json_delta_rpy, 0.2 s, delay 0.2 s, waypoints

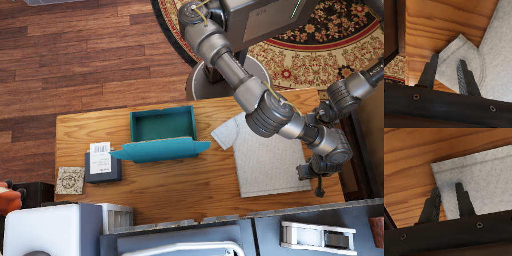R 656 -58 22, 10 -3 -99, -29 -96 0, 26. L 493 56 22, -1 -1 -100, -29 -96 1, 32. Base. Camera 632 -484 1160, -27 9 -96, 40 92 -3

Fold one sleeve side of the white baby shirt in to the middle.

{"right": {"position": {"x": -0.5, "y": -0.5, "z": -6.8}, "rotation": {"roll": -0.3, "pitch": -0.3, "yaw": -0.7}}, "left": {"position": {"x": -1.6, "y": -1.4, "z": -5.9}, "rotation": {"roll": 0.6, "pitch": -0.5, "yaw": 0.1}}, "base": {"forward": 0.1, "left": 0.0, "turn_left": 0.0}}
